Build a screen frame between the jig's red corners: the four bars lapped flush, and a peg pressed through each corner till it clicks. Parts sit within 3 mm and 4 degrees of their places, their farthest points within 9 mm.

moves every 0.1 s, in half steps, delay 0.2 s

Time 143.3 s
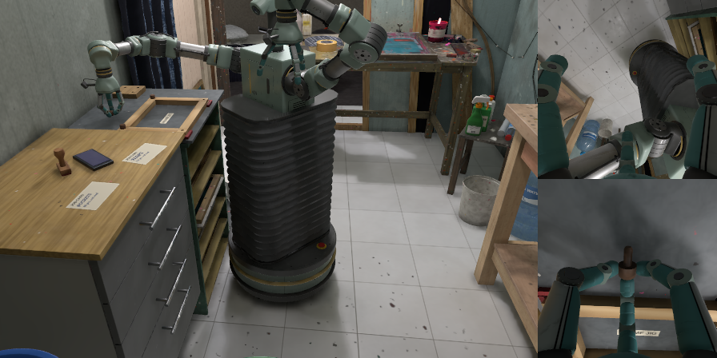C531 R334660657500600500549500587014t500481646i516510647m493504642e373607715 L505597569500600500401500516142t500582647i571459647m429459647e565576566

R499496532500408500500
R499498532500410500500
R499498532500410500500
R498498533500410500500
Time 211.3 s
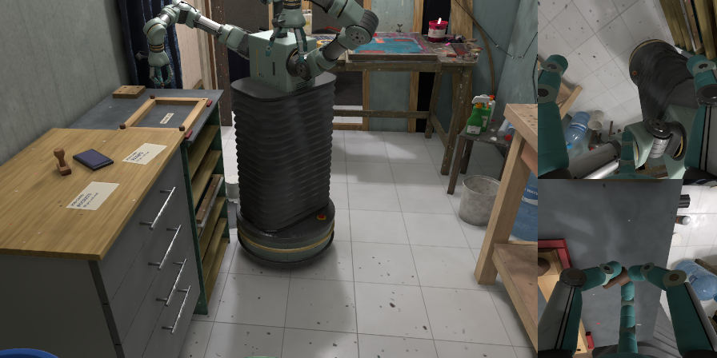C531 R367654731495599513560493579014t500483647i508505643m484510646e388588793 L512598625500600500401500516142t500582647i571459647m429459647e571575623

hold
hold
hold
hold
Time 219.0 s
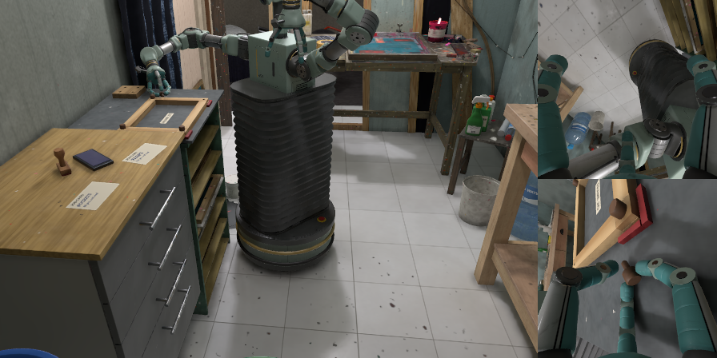C531 R367664727535548420481588544022t500481645i517509645m483509645e394626826 L511597623500600500401500516142t500582647i571459647m429459647e571575620

Rt500502500
hold
hold
Rt500502499i488497495
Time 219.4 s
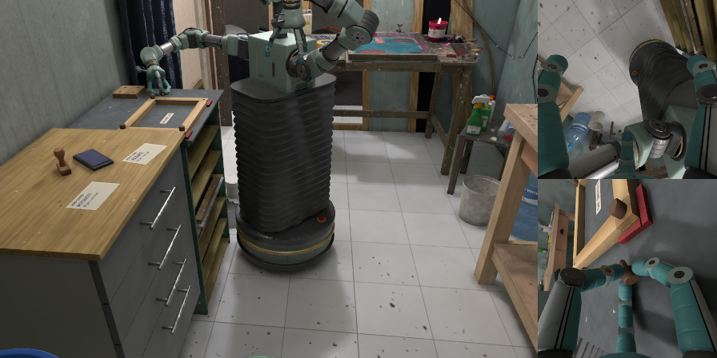C531 R367664727535548420481588544016t500487643i516506645m484506645e394626826 L512597623500600500401500516142t500582647i571459647m429459647e571575620

Rm512497495
hold
hold
R500476500503500501500i489498496m511498496
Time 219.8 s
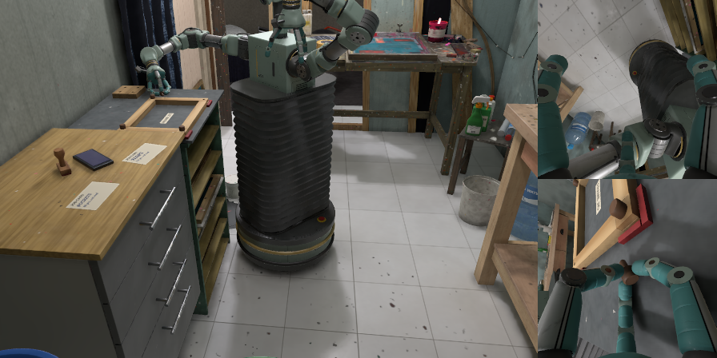C531 R367664727535548420481588544016t500487643i516506645m484506645e394626826 L512597623500600500401500516142t500582647i571459647m429459647e571575620

R497452499508500502500t500501499i490499496m510499496e495478491
R487434498520500507500t500500499e487466480
R480432497532500512500t500499500m509499496e479452466
R472444495541500516500i491499496
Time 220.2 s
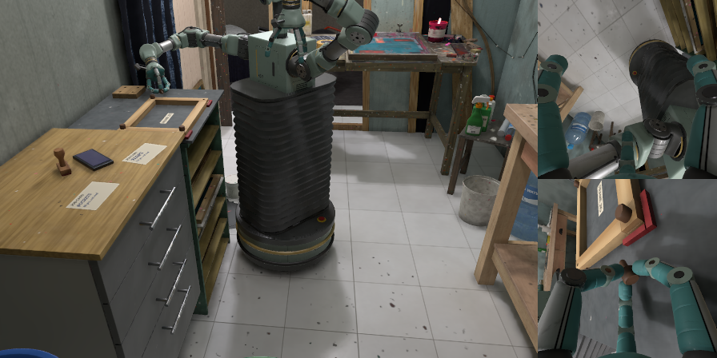C531 R367660728535551421480586547016t500487643i516506645m484506645e394625826 L511597623500600500401500516142t500582647i571459647m429459647e571575620

R469458494545500519500m509499497
R468474495546500521500i492498497m508499497
R469484497546500521500
R470490496546500521500
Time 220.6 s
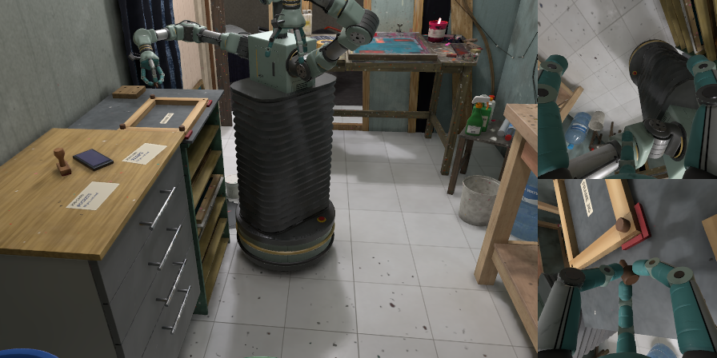C531 R361652727529571436472570565017t500486643i516506645m483507645e391616820 L512597623500600500401500516142t500582647i571459647m429459647e571575620

R470492496546500521500
R469494494547500520500
R469494494546502518500
R469494494545502519500
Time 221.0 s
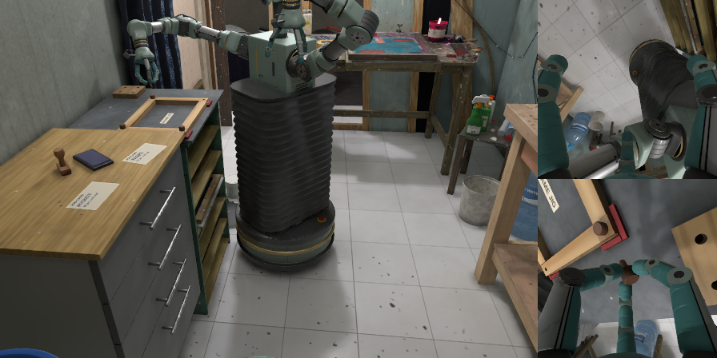C531 R355651727519589458465546582017t500486643i516506645m483507645e387607809 L512597623500600500401500516142t500582647i571459647m429459647e571575620

R469494494546500521500
R469496494546500521500
R469496494546500521500e500446404
R469498494546500521500e501456402
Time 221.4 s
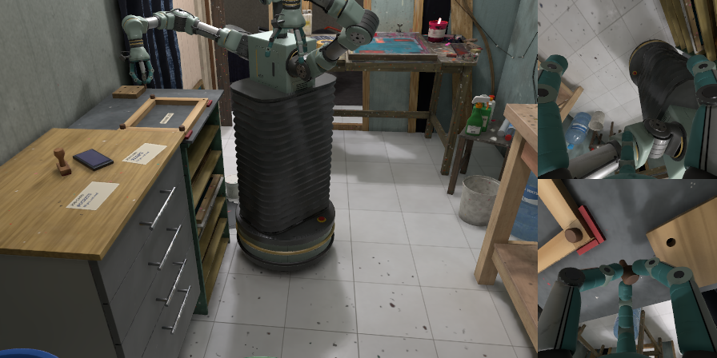C531 R349651726508598484461517591017t500486643i516506645m483507645e385598796 L512597623500600500401500516142t500582647i571459647m429459647e571575620

R469498494546500521500e499474402
R470498496545500519500e497488403
R470500496545500519500e497498403
R470502496545500519500e498506405
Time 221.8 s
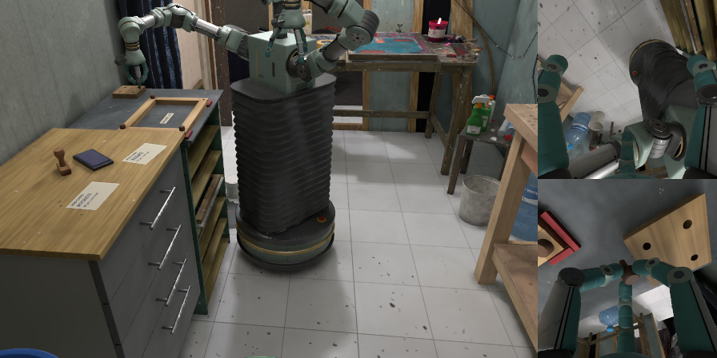C531 R343651726495599512461487591017t500486643i516506645m483507645e385590780 L512597623500600500401500516142t500582647i571459647m429459647e571575620

R472506495543500520500e498516410
R477510496535500515500e497522424
R483514498526500511500e498522442
R491510500515500507500e499516464
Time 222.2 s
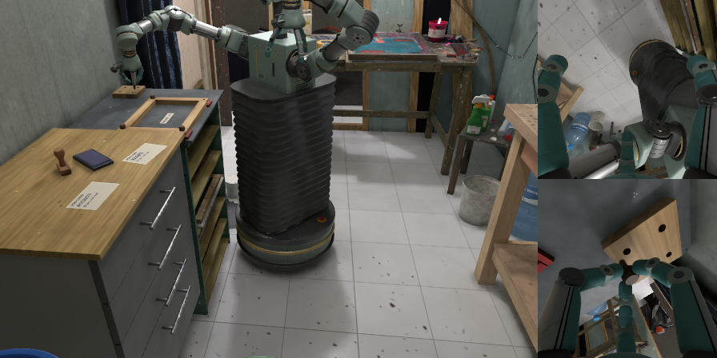C531 R337651725484591537464459584017t500486643i516506645m483507645e385590764 L512597623500600500401500516142t500582647i571459647m429459647e571575620

hold
hold
hold
hold
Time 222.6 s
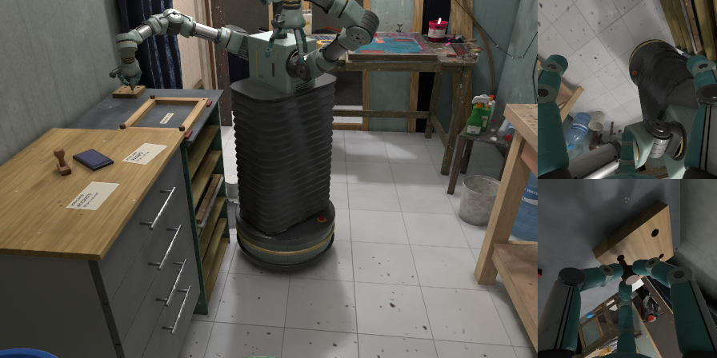C531 R335653725481587546466450580017t500486643i516506645m483507645e385592757 L512597623500600500401500516142t500582647i571459647m429459647e571576620

hold
hold
R500498504
hold
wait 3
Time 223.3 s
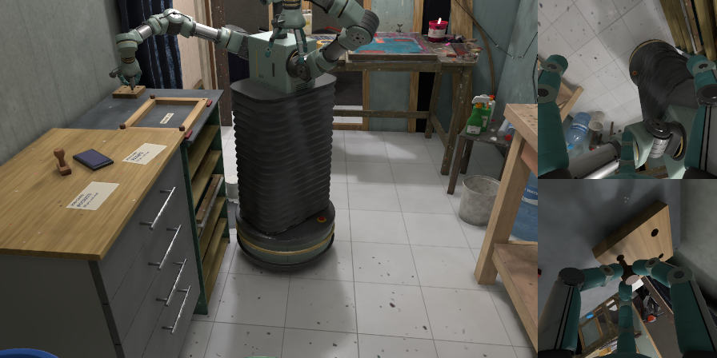C531 R335653725481587546466450580017t500486643i516506645m483507645e385592758 L512597623500600500401500516142t500582647i571459647m429459647e571575620

R498502505495500498500
R498504508489500497500
R500508509489500497500
R501510506
R502512504
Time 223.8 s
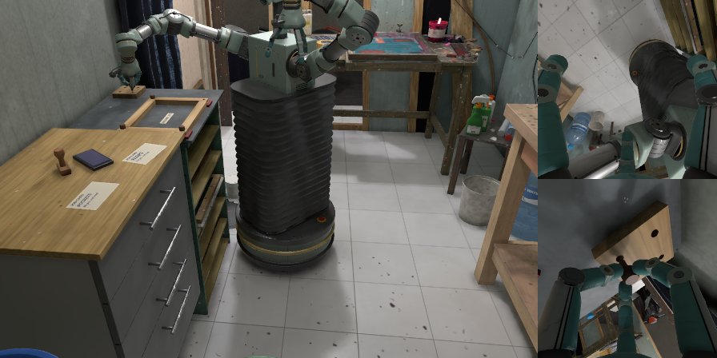C531 R335654726481588544466453581017t500486643i516506645m483507645e384593759 L512597623500600500401500516142t500582647i571459647m429459647e571575620

R501514502
R501514502
R501514502497500499500
R502510504489500497500
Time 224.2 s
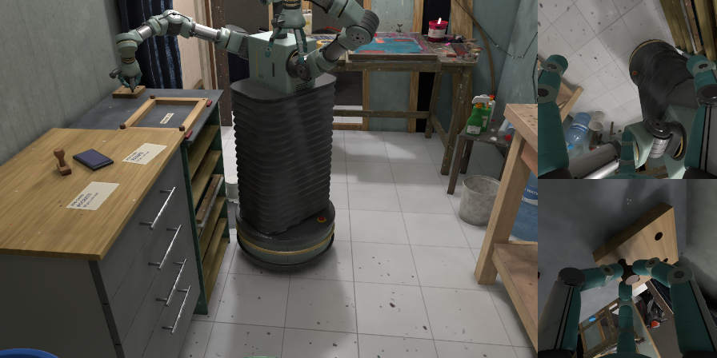C531 R335656726482589541465455582017t500486643i516506645m483507645e383594761 L512597623500600500401500516142t500582647i571459647m429459647e571575620

R500508504480500493500
R501504506473500488500
R499502507467500486500
R499500507466500484500
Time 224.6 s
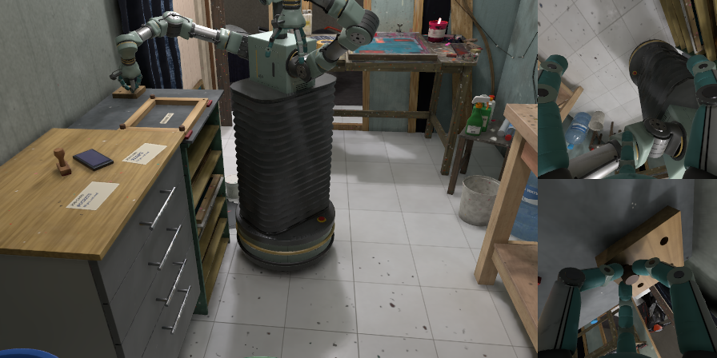C531 R335659726484592536465460585017t500486643i516506645m483507645e382596764 L512597623500600500401500516142t500582647i571459647m429459647e571575620

R498498505465500485500
R500498504467500486500
R500498504468502488500i492499497
hold
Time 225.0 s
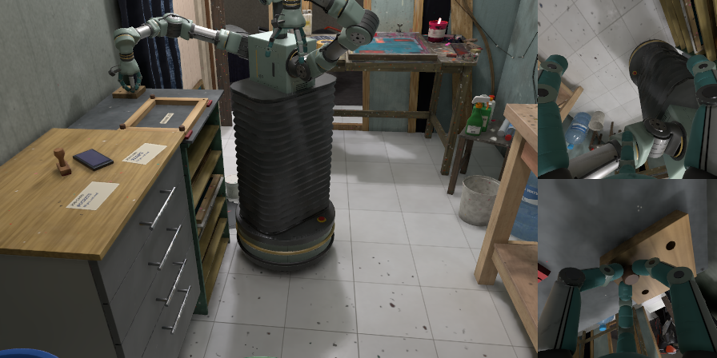C531 R335659726493598518462481590017t500486643i516506645m483507645e381599773 L512597623500600500401500516142t500582647i571459647m429459647e571576620

hold
R501498502497500499500
hold
hold
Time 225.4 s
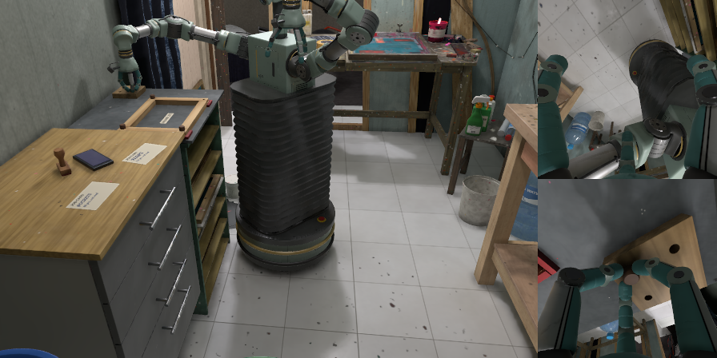C531 R335659726498600504462496592017t500486643i516506645m483507645e380602779 L512597623500600500401500516142t500582647i571459647m429459647e571576620

hold
hold
hold
hold
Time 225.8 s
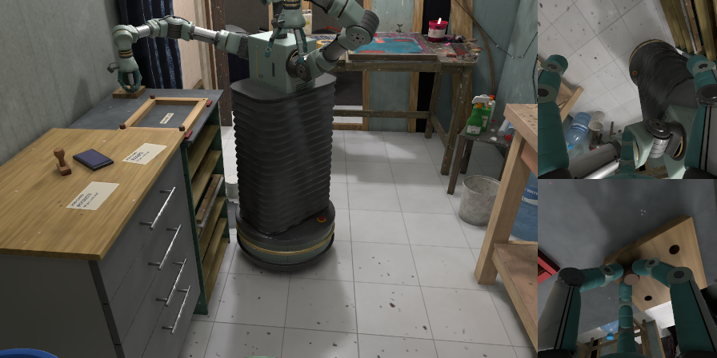C531 R334660726498600504462496592017t500486643i516506645m483507645e380602779 L512597623500600500401500516142t500582647i571459647m429459647e571575620

hold
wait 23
Rt500499501i493499498m507499498
Rt500496502i498502499m503502499
Rt500493503i502505501m498504501
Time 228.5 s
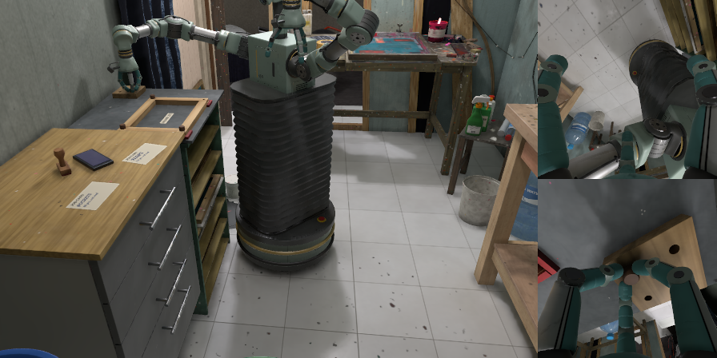C531 R334660726498600504462496592017t500486643i516506645m483507645e380602779 L512597623500600500401500516142t500582647i571459647m429459647e571575620

Rt500492502i504505501m497505501
Ri504505501m497505501
Ri503503501
R502496504497500499500i501501501m499501501
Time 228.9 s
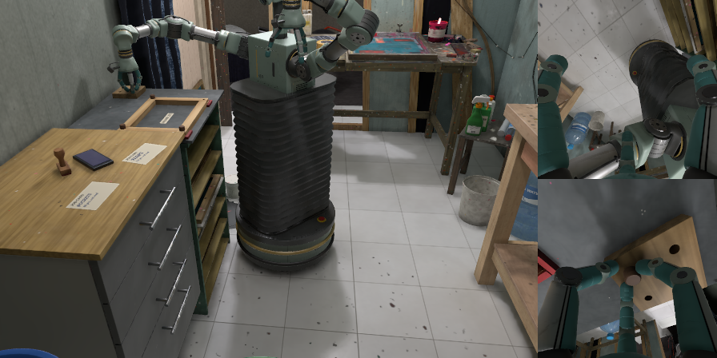C531 R334660726498600504462496592027t500478646i519510646m481510646e380602779 L512597623500600500401500516142t500582647i571459647m429459647e571575620

R499496510495500498500
R498496513492500498500
hold
Ri500500499
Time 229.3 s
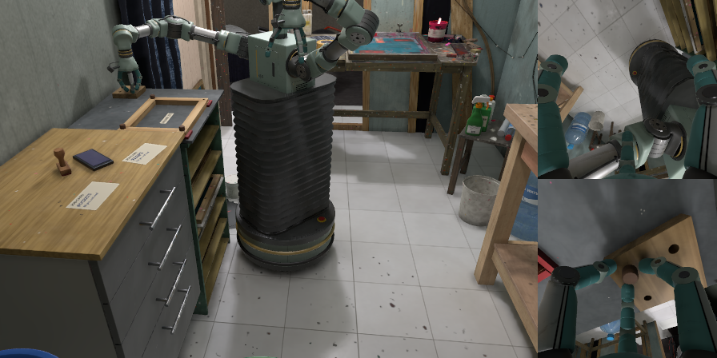C531 R334659727499600502462498592032t500476646i521512647m480512647e380602780 L512597623500600500401500516142t500582647i571459647m429459647e571575620

hold
hold
hold
Rt500502500i498499500m502498499
R504496503502500499500t500503499i496497499m506496498
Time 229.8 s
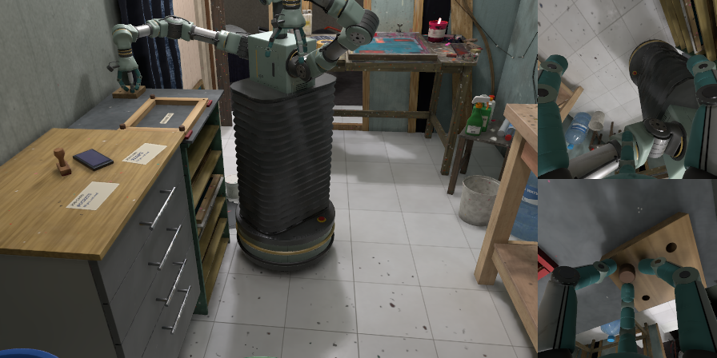C531 R334659728500600500462500592031t500476646i520512646m480512647e380603781 L512597623500600500401500516142t500582647i571459647m429459647e571575620

Rt500502501i498499501m503498500
R503496501t500509500i492495500m509495500
Rt500504499i494497498m506497498
Rt500514493i482490490m517490490
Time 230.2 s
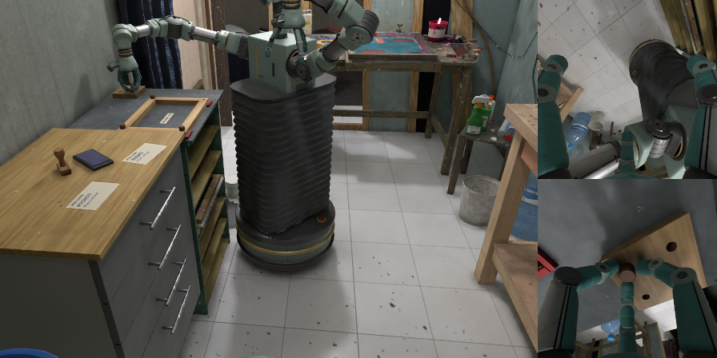C531 R334659728500600501462500593025t500479646i518510646m483510646e380603781 L512597623500600500401500516142t500582647i571459647m429459647e571575620

Rt500520489i475485482m525485482
Rt500521488i475485482m525486482
Rt500520489i475486483m524486483
hold
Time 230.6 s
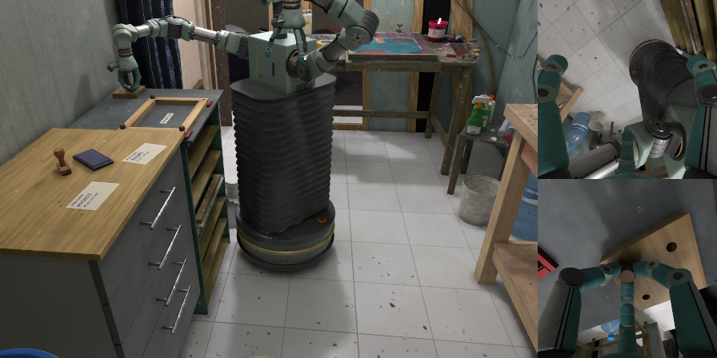C531 R334659728500600501462499592015t500484645i514508645m488507645e380603781 L512597623500600500401500516142t500582647i571459647m429459647e571575620

hold
R503474501
R507448501
R524420494
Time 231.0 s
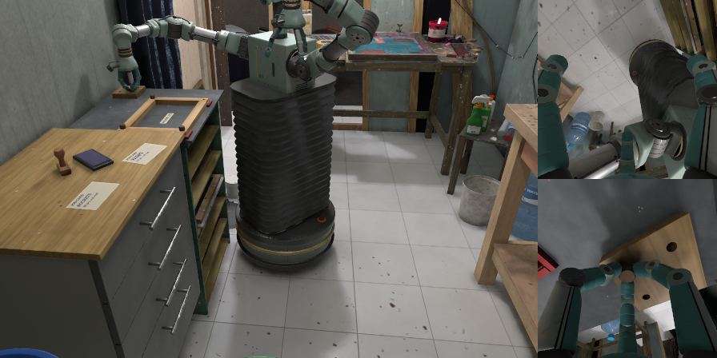C531 R334659728500600501462499592015t500484645i514508645m488507645e380603781 L512597623500600500401500516142t500582647i571459647m429459647e571575620

R549410485
R583428473
R610456463
R627482458
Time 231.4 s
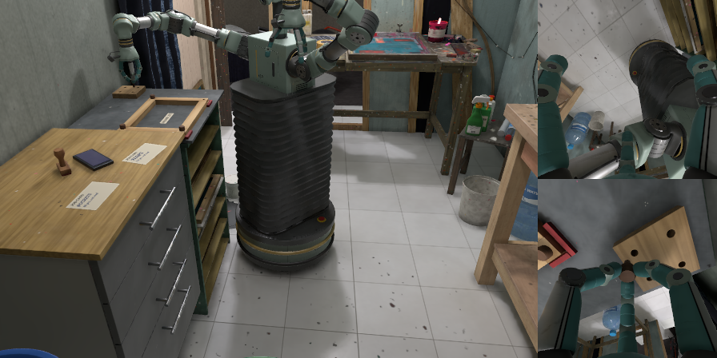C531 R339646726500600500462500592015t500484645i514508645m488507645e382596781 L512597623500600500401500516142t500582647i571459647m429459647e571575620

R633494455
R633498455
R633498455
R633498455
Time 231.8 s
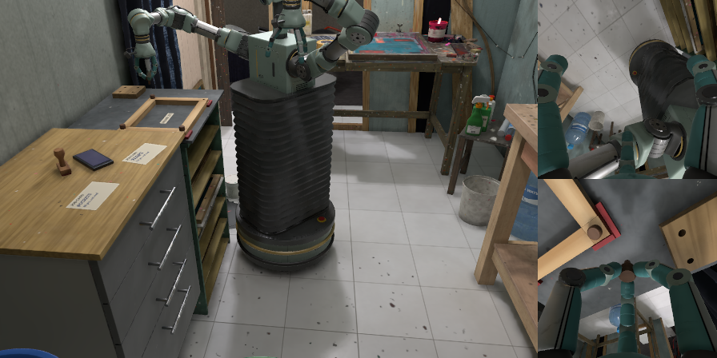C531 R361643718499600501462499592015t500484645i514508645m488507645e384593784 L512597623500600500401500516142t500582647i571459647m429459647e571575620

R634498454
R633498455498498501500
R633498455
R633498455
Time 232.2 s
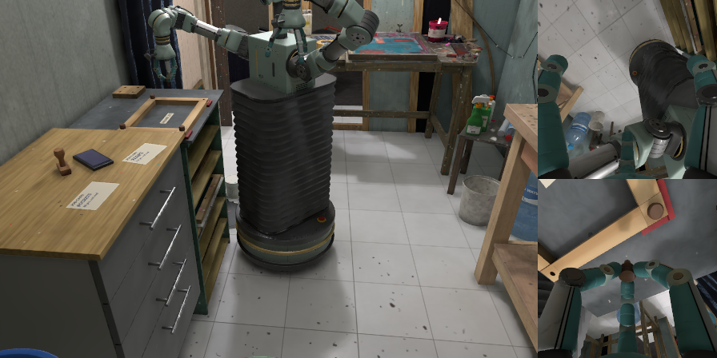C531 R384643710499600501462499592015t500484645i514508645m488507645e384592781 L512597623500600500401500516142t500582647i571459647m429459647e571575620

R633500455
R627510458
R616522462
R580540475
